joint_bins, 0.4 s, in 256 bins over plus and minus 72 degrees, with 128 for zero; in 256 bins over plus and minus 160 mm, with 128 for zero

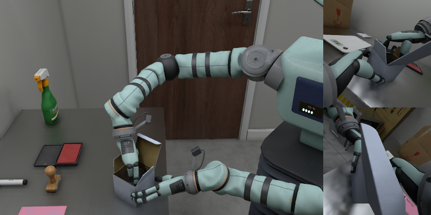R joints 49 76 -38 88 125 -69 -18, 542 -338 66, -5 5 -100, 61 79 0, 43, tips 12 2 106, 13 77 106, 5 38 53. L joints 73 -4 -72 60 -2 -33 159, 515 -308 48, 2 -93 -37, -100 -2 0, 81, tips 5 -17 107, 18 -112 88, 3 -111 91. Torso joints 191. Camera 950 167 687, -61 -60 -52, -69 72 -1

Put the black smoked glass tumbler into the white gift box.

128 128 128 128 128 128 128 163 127 118 126 128 129 128 128 128 128 128 128 128 128 128 128 128 214 128 128 128 128 128 128 128 128 128 128
